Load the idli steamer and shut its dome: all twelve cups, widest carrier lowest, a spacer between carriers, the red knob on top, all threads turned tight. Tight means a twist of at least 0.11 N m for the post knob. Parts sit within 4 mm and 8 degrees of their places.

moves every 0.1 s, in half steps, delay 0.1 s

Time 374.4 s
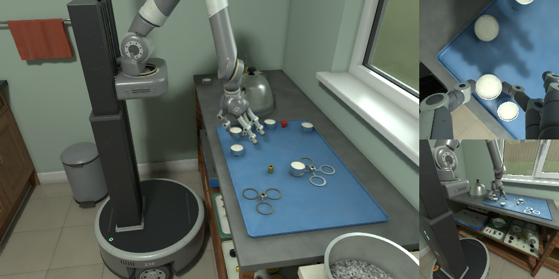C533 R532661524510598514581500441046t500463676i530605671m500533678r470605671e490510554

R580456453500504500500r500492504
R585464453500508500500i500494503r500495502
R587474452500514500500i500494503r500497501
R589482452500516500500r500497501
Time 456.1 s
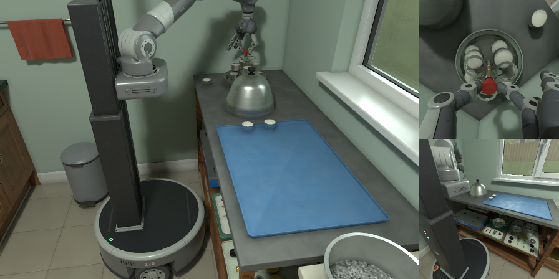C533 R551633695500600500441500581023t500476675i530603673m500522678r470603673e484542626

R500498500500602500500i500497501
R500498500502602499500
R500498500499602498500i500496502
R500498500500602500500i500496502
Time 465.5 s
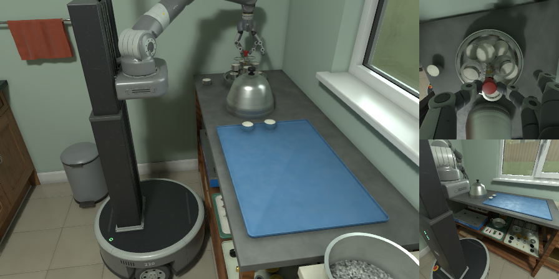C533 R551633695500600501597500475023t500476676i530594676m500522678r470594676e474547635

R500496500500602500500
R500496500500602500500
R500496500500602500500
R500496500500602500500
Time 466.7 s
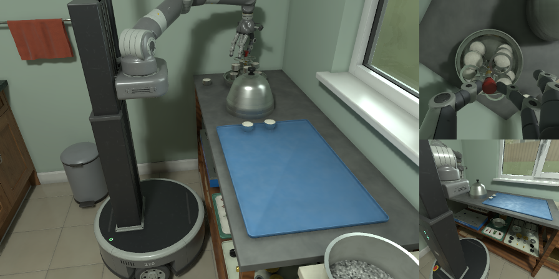C533 R551633695500600500424500436023t500476676i530594676m500522678r470594676e467557643

R499496498500510500500
hold
hold
hold
hold
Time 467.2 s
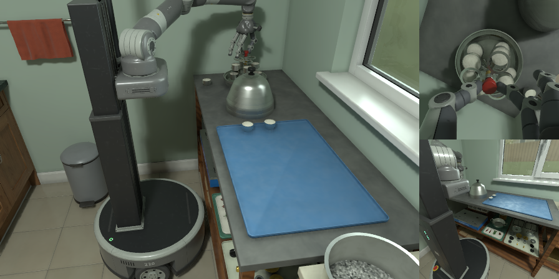C533 R551633695500600500421500439023t500476676i530594676m500522678r470594676e468558643

Rt500510497m500485495
R499498498500498500500t500501500m500499500
R499496498500486500500t500499500m500501500
R499496498500470500500t500498500m500502500e499498498
R499498498500440500500t500497499m500503499
R500500500500410500500t500495499i500509496m500505499r500509496
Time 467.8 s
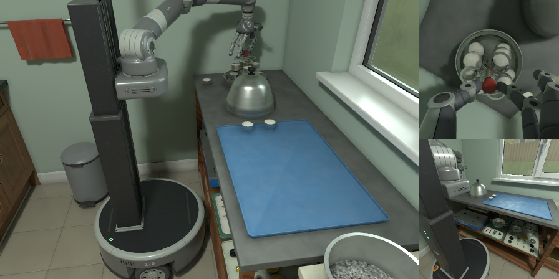C533 R551633695500600500439500421029t500473676i530594676m500525678r470594676e468557642

R500500500500398500500t500495499i500517491m500504500r500519490
R499500498500396500500t500497500i500517491r500518490
R500498500500396500500i500516489r500516490
R500498500500396500500i500514489r500513491
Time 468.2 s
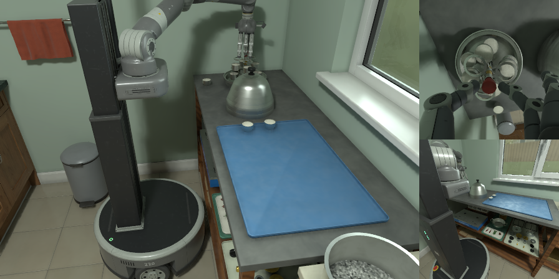C533 R551633695500600500504500400036t500469676i530611668m500529678r470611667e470552639

R500500500501396502500i500511491r500510492e511488489
R500500500501396502500i500508494r500506495
R500500500500398500500r500503497
R499498498500398500500
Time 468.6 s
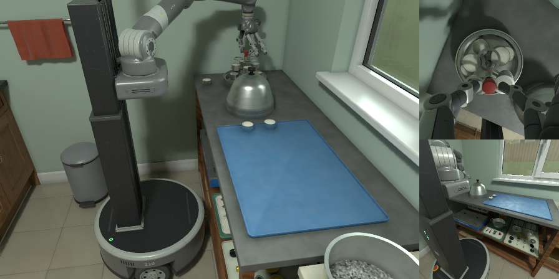C533 R551633695500600500574500433037t500469676i530624657m500529678r470624658e473549636

R499498498500396500500r500501499
R502498499500396500500
R500500500500398500500
R500500500500398500500
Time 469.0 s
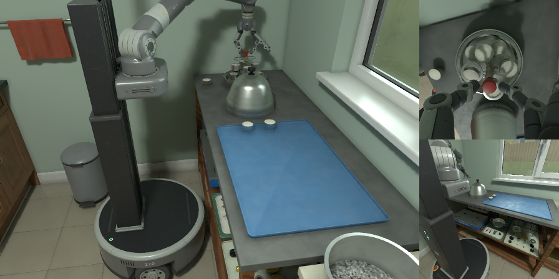C533 R551633695500600500599500516037t500469676i530625657m500529678r470625657e476546633

R499500498500396500500
R499500498500396500500e509494490
R500498500500398500500
R500498500500398500500
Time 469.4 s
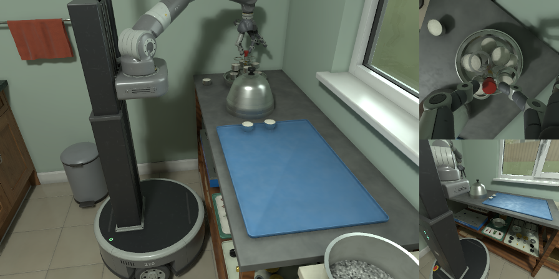C533 R551633695500600500565500576037t500469676i530625657m500529678r470625657e479544630

R502498499500396500500
R501500497500396500500
R498500501500398500500
R500500500498398501500
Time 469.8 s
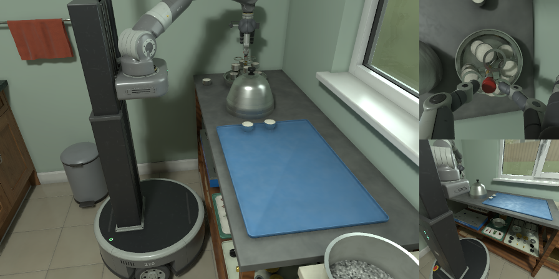C533 R551633695500600500492500600037t500469676i530625657m500529678r470625657e483543627

R500500500500396500500
R499500498500396500500
R499498498500398500500
R500500500500398500500e508500493
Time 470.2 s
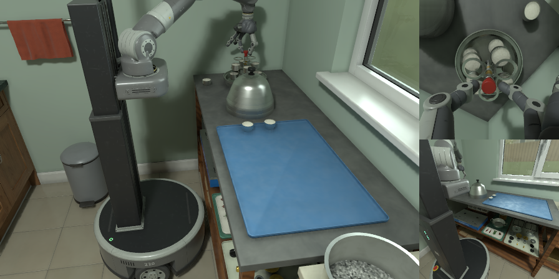C533 R551633695500600500417500556037t500469676i530625657m500529678r470625657e486542624

R502500499500396500500
R500500500500400500500
R500498500500418500500
R500500500500442500500
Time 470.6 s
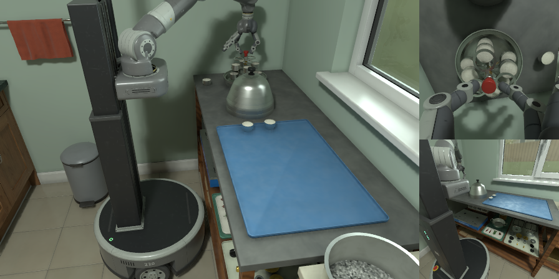C533 R551633695500600500400500492037t500469676i530625657m500529678r470625657e488542622

R498500501500470500500
hold
hold
hold
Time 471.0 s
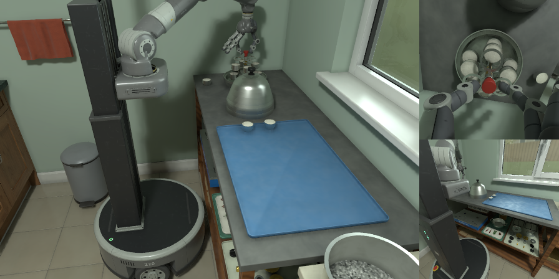C533 R551633695500600500404500473037t500469676i530625657m500529678r470625657e489542621

R500500500t500505500m500495500
hold
Rt500505500m500495500
Rt500505500m500495500
Rt500505500m500495500
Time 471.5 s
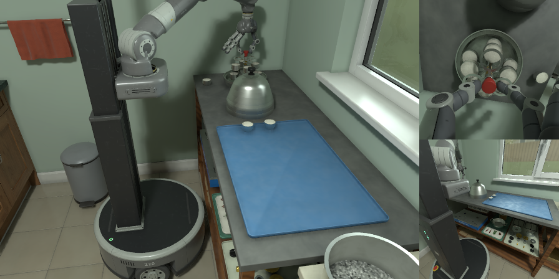C533 R551633695500600500404500473027t500474676i530625657m500524678r470625657e489542621

Rt500502499m500495498
Rt500509497i500497503m500485494r500495505
Rt500516494i500493506m500475489r500493506
R500500500500512500500t500519493i500491508m500472488r500493506
R500498500500532500500t500519493i500492506m500472488r500492506
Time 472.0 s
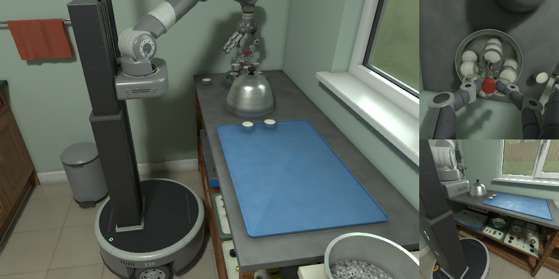C533 R551633695500600500403500474023t500475675i530620661m500522677r470620661e489542621

R500498500500558500500i500492506r500492506
R500498500500584500500i500493505r500492506
R500498500500598500500r500492505
R500498500500602500500r500492505
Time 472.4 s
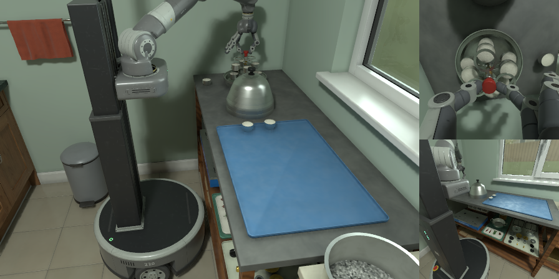C533 R551633695500600500403500525023t500476675i530607671m500522677r470611668e487543623

R500498500500602500500i500501499r500493504
R499498498500602500500r500493504e480500516
R499498498502602499500
R500498500499602498500r500495502
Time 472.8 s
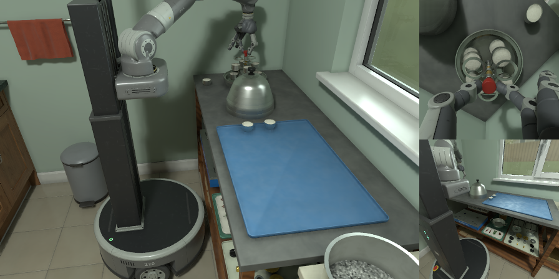C533 R551633695500600500458500591022t500476675i530603673m500522678r470601674e483542626

R500498500500602500500
R500498500500602500500r500496501
R499498498500602500500r500496502
R499498498500602500500
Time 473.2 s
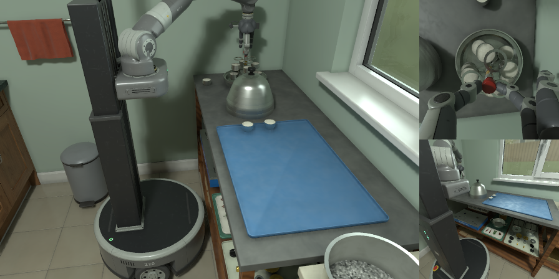C533 R551633695500600500525500597023t500476675i530603674m500522678r470597675e480544629

R500498500500602500500
R500498500500602500500
R499498498500602500500e480508516
R499498498500602500500
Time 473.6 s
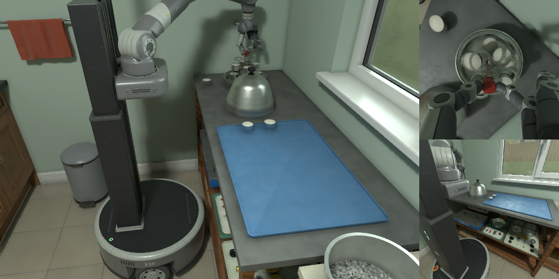C533 R551633695500600500591500542023t500476675i530603674m500522678r470594677e477545632

R500498500499602498500
R500498500500602500500
R500498500502602499500
R500498500502602499500
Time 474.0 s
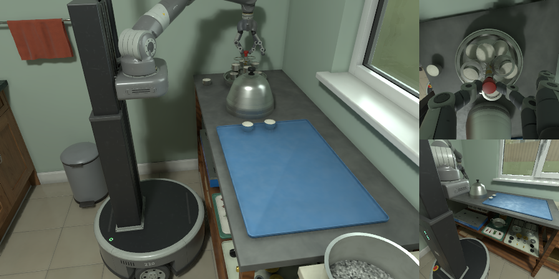C533 R551633695500600500597500474022t500476675i530603674m500522678r470594677e474548635

R500498500500602500500
R500498500500602500500e485518516
R500498500500602500500
R500498500500600500500
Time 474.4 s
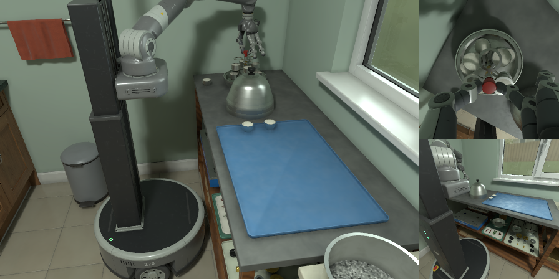C533 R551633695500600500550500414023t500476675i530603674m500522678r470594677e471551638

R500498500500602500500
R500496500500602500500
R500496500500602500500
R499498498500602500500
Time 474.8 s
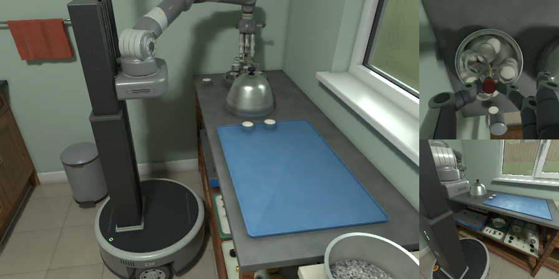C533 R551633695500600500475500403023t500476675i530603674m500522678r470594677e469555641

R499496498500590500500e488522513
R500496500500570500500
R500496500499544498500
R499496498499518498500
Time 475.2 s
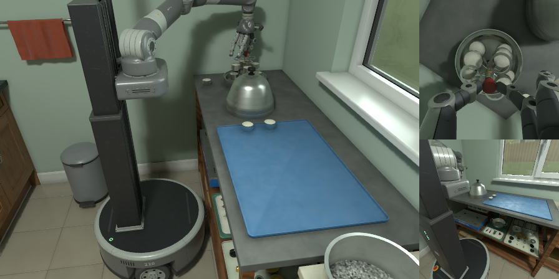C533 R551633695500600500423500436023t500476675i530603674m500522678r470594677e468559643

R499496498500504500500
hold
hold
hold
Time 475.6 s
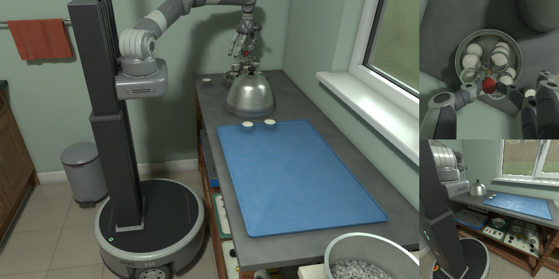C533 R551633695500600500421500439022t500476675i530603674m500522678r470594677e468559643

hold
R499494498
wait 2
Rt500509497i500503498m500485495
R499496498502498499500t500501500i500501500m500499500
R499496498502486499500t500499500m500501500
R499496498500470500500t500497500m500502500
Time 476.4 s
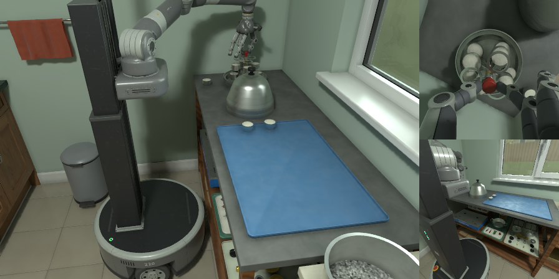C533 R551633695500600500424500436026t500474676i530603674m500523678r470594677e467558643

R499496498500440500500t500497499i500501500m500503499
R498498501500410500500t500495499i500506496m500505499r500509496
R498500501500398500500t500496500i500512492m500504500r500517491
R500500500500396500500i500516488r500522486
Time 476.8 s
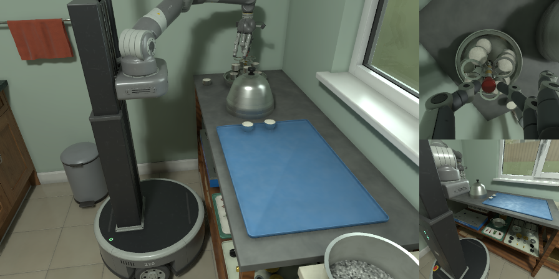C533 R551632695500600500484500401035t500470676i530609670m500528678r470606671e469554641

R502500499500396500500i500514490r500519487
R500498500500396500500i500507495m500501500r500513490
R499500498500398500500i500505496r500508494
R499500498500398500500i500505495r500503497e507488491
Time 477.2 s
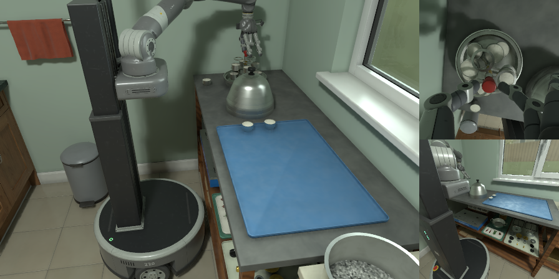C533 R551632695500600500551500414036t500469676i530619662m500529678r470621660e472550637

R499500498500398500500i500505496r500503497
R500500500500396500500i500505496
R500498500500396500500
R500498500500398500500
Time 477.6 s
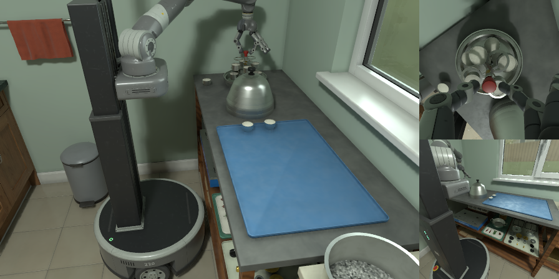C533 R551632695500600500599500486037t500469676i530624658m500529678r470624657e474547635

R500500500500398500500
R500498500500396500500
R499498498500396500500
R499500498500398500500
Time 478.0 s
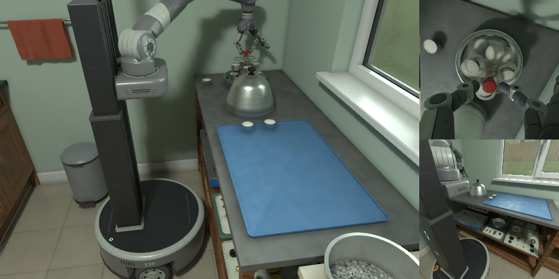C533 R551632695500600500579500561037t500469676i530624657m500529678r470624657e478544631

R500500500500398500500e512498493
R500500500498396501500
R498500501498396501500
R502498499500398500500
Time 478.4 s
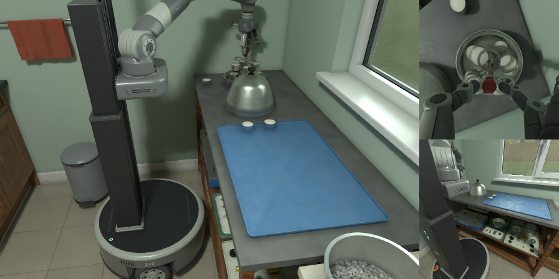C533 R551632695500600500512500599037t500469676i530624657m500529678r470624657e481544629

R501498497500398500500
R499500498500398500500
R498500501500398500500
R500500500500396500500
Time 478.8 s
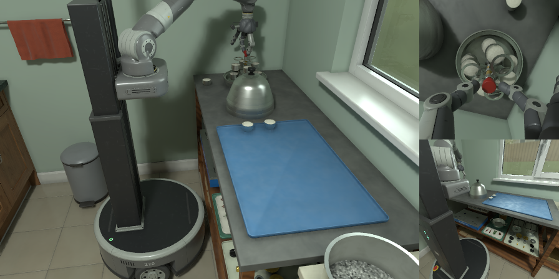C533 R551632695500600500446500584037t500469676i530624657m500529678r470624657e484542625

R502500499500396500500
R502500499500396500500
R500498500500398500500
R500500500500402500500e508500493
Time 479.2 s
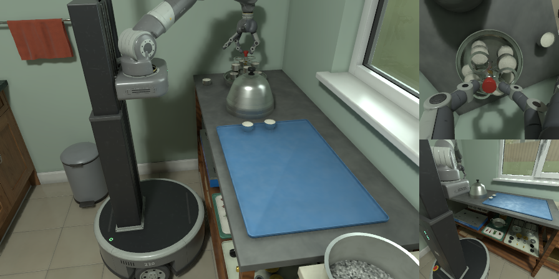C533 R551632695500600500402500520037t500469676i530624657m500529678r470624657e487542622

R500500500500420500500
R500500500500442500500
R500500500500468500500
hold
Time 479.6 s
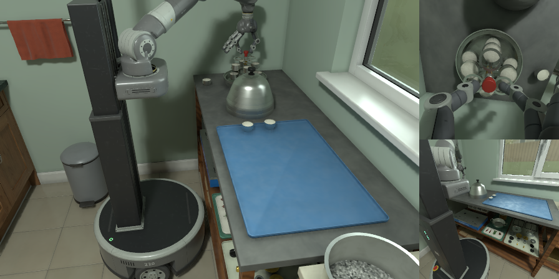C533 R551632695500600500404500474037t500469676i530624657m500529678r470624657e489542621

hold
hold
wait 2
R500502500
hold
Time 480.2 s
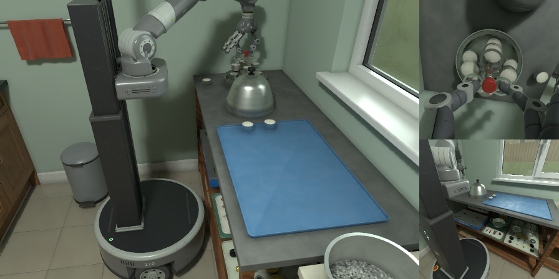C533 R551632695500600500403500474037t500469676i530624657m500529678r470624657e489542621

hold
hold
Rt500505500m500495500
hold
Rt500505500
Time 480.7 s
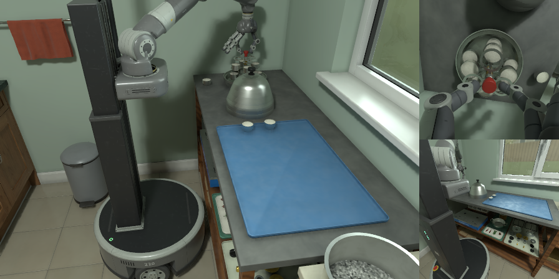C533 R551633695500600500403500474033t500471676i530624657m500527678r470624657e489542621

Rt500505500m500495500
Rt500505500m500495500
Rt500501500m500499500
Rt500507497i500497502m500489496r500497503
Rt500514494i500494505m500478491r500493506
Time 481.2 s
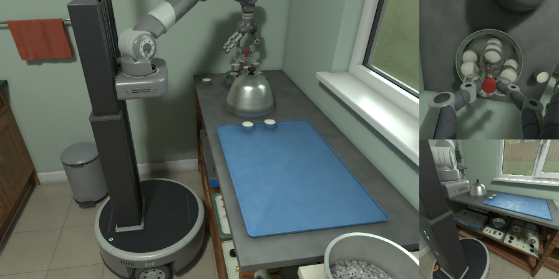C533 R551633695500600500403500474025t500475676i530624658m500524678r470624657e489542621

Rt500519492i500493506m500471487r500493506
Ri500492506r500492506
R499498498500512500500t500518493i500492506r500492506
R499498498500534500500i500492506r500492506
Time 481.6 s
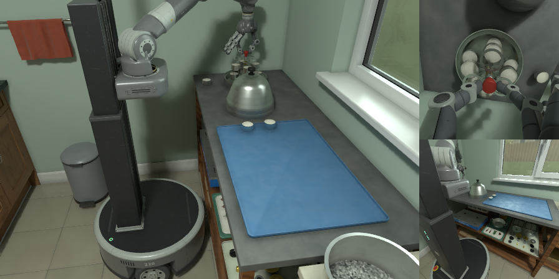C533 R551633695500600500403500475023t500476675i530616664m500522677r470616664e489542621

R500498500500558500500i500492505r500492505
R500498500500582500500i500492505r500492505
R499498498500594500500i500492505r500493504
R499498498500598500500i500492505r500492504
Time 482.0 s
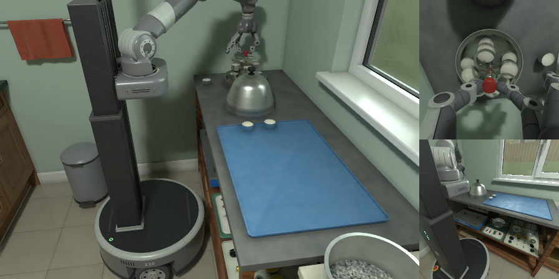C533 R551633695500600500406500534023t500476675i530605671m500522677r470605671e487542623

R498498501500600500500
R498498501500600500500r500494503
R500498500502598499500r500494503e482500515
R500498500502598499500
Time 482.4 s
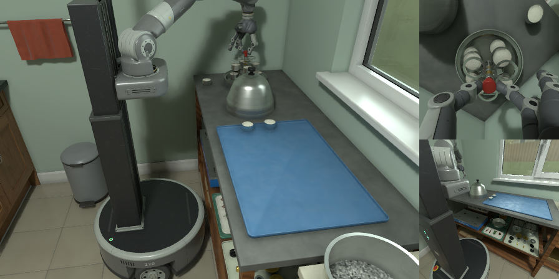C533 R551633695500600500455500589023t500476675i530599675m500522677r470597675e484543626

R498498501500600500500
R500498500500598500500
R500498500500598500500
R500498500500600500500
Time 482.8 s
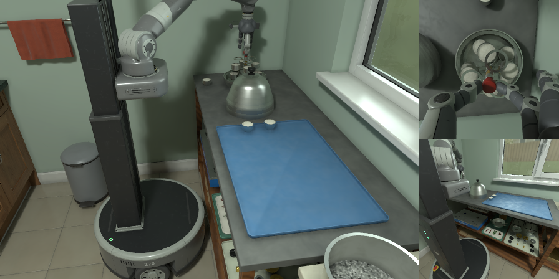C533 R551633695500600500520500598023t500476675i530599675m500522677r470595676e481543629

R500498500502600499500
R500498500502598499500
R500498500500598500500e483510517
R500498500500598500500
